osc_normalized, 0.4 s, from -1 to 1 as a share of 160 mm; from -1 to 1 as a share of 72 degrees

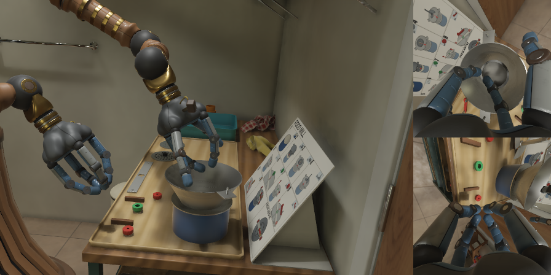R 545 -167 935, 62 10 -78, 68 -56 46, 16, tips 0 -17 178, 18 0 179, 0 18 179, -17 1 179. L 796 -90 999, 55 -7 -83, -12 -99 0, 195, tips 0 119 176, 15 0 179, 0 -138 162, -15 0 179. Base. Camera 958 -901 1337, -19 93 -31, 97 22 6

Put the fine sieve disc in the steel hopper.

[0.000, 0.000, 0.000, 0.000, 0.000, 0.000, 0.84, 0.000, 0.000, 0.000, 0.000, 0.000, 0.000, 0.000, 0.000, 0.000, 0.000, 0.000, 0.000, -0.039, 0.078, 0.130, 0.005, 0.016, 0.000, -0.89, 0.000, -0.136, 0.018, 0.139, 0.000, 0.001, -0.001, 0.245, 0.113, -0.133, 0.000, 0.001, 0.000, 0.000, 0.000]
